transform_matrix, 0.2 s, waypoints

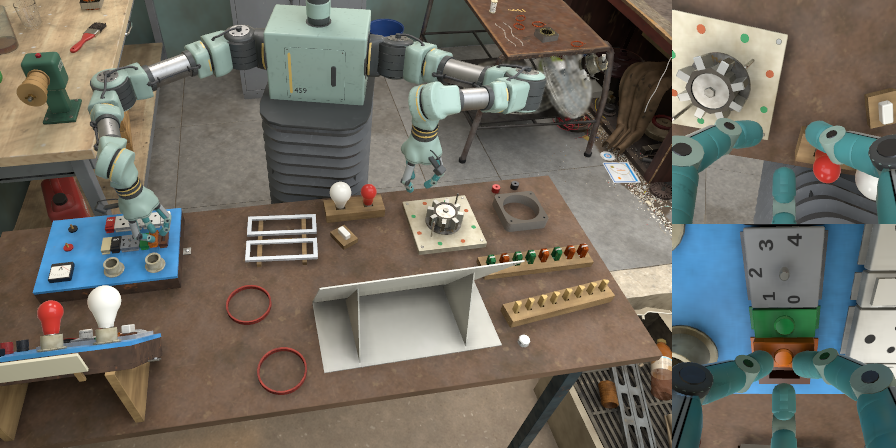R 528 -362 884, -3 13 -99, -97 25 6, 18, tips 0 -17 146, 14 8 146, -15 9 146. L 387 293 1005, -2 0 -100, 83 -55 -2, 36, tips 0 26 147, 23 -13 147, -23 -13 147. Base. Camera 1386 199 1903, -68 -7 -73, -11 99 1
right matrix: -0.258 -0.966 -0.028 0.528 -0.959 0.253 0.128 -0.362 -0.117 0.060 -0.991 0.884; gripper: 0.018; thumb: 0.000 -0.017 0.146; index: 0.014 0.008 0.146; middle: -0.015 0.009 0.146
left matrix: 0.551 0.834 -0.025 0.387 0.835 -0.551 0.004 0.293 -0.010 -0.023 -1.000 1.005; gripper: 0.036; thumb: 0.000 0.026 0.147; index: 0.023 -0.013 0.147; middle: -0.023 -0.013 0.147
base: 0.000 0.000 0.000

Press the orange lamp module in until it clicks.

right matrix: -0.259 -0.965 -0.032 0.528 -0.959 0.253 0.129 -0.362 -0.117 0.064 -0.991 0.880; gripper: 0.024; thumb: 0.000 -0.020 0.147; index: 0.019 0.011 0.148
left matrix: 0.551 0.834 -0.025 0.388 0.835 -0.551 0.004 0.292 -0.010 -0.023 -1.000 1.005; thumb: 0.000 0.027 0.147; middle: -0.022 -0.013 0.147
